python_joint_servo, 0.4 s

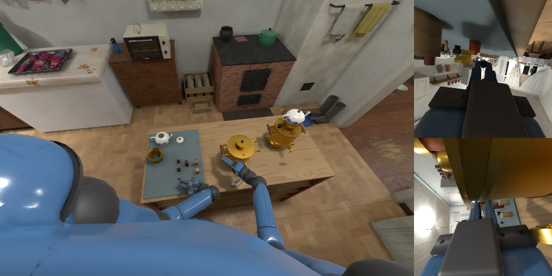R joints -8 -3 76 91 -52 -26, 497 18 165, 48 86 -16, 10 -24 -97, 12. L joints -39 -3 65 -54 -101 -53, 334 239 55, 16 89 -42, -98 18 1, 13. Torso joints 830. Base. Head 14 56. Camera 99 19 945, 55 14 -83, 25 -97 0
right.servo_j([-0.134, -0.049, 1.322, 1.593, -0.906, -0.454])
right.gripper.move(0.012)
left.servo_j([-0.677, -0.052, 1.138, -0.943, -1.765, -0.926])
left.gripper.move(0.013)
torso.move(0.830)
base.move(0.000, 0.000, 0.000)
head.move(0.251, 0.971)

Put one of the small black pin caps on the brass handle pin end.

right.servo_j([-0.132, -0.050, 1.323, 1.596, -0.906, -0.457])
right.gripper.move(0.000)
left.servo_j([-0.576, -0.095, 1.462, -0.838, -1.659, -1.307])
left.gripper.move(0.000)
